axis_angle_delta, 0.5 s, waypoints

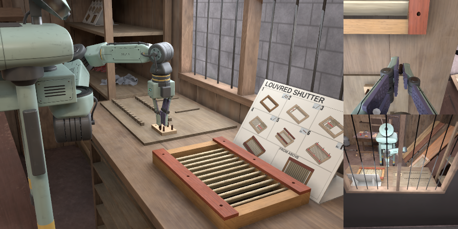R 546 39 133, 1 1 -100, -100 0 -1, 7. Base. Camera 56 -994 541, 43 84 -32, 89 -46 1

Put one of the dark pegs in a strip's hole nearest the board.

position: -3.8 -10.4 -1.0; rotation: -0.88 0.48 0.02 0.7; gripper: 0.0
